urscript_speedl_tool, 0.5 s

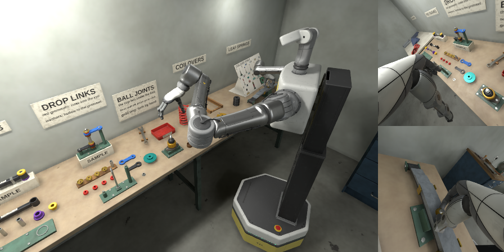R 672 909 1764, 0 100 1, 99 0 -14, 6, tips 17 35 122, 19 65 124, 7 48 68, -11 47 60. L -117 618 956, 0 100 -1, 94 0 33, 104, tips 9 10 133, 25 -112 135, 6 -113 135, -11 -113 131. Base. Camera 987, -3 60 80, 100 5 0

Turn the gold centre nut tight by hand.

speedl(in_tool([-0.001, -0.001, -0.001, 0.00, 0.00, 0.20]), a=5) # right
rq_move(228) # right
set_thumb([-0.003, -0.016, 0.002]) # right
set_index([-0.002, 0.015, 0.001]) # right
set_middle([0.000, 0.000, 0.000]) # right
set_ring([0.000, 0.000, 0.000]) # right
speedl(in_tool([0.001, 0.001, -0.001, 0.00, 0.00, 0.00]), a=5) # left
rq_move(0) # left
set_thumb([0.000, 0.000, 0.000]) # left
set_index([0.000, 0.000, 0.000]) # left
set_middle([0.000, 0.000, 0.000]) # left
set_ring([0.000, 0.000, 0.000]) # left
set_base([0.000, 0.000, 0.000])
